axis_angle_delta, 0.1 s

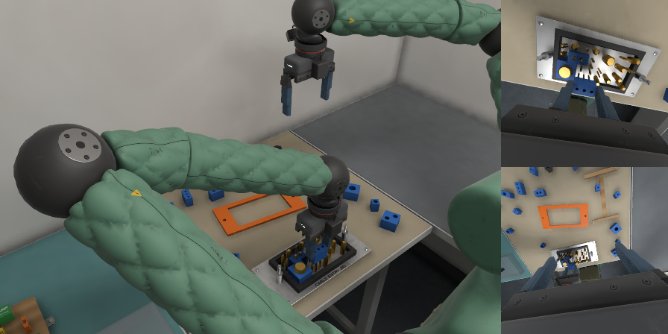R 632 -108 1143, 0 0 -100, 0 -100 0, 110. L 436 15 894, 0 0 -100, 0 -100 0, 41. Camera -22 535 1653, 64 -47 -61, -60 -80 -1

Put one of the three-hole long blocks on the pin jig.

right position: 0.0 0.0 0.0; rotation: -0.54 -0.83 0.13 0.1
left position: 0.0 0.0 -0.3; rotation: 0.89 -0.32 0.32 0.1; gripper: 3.1
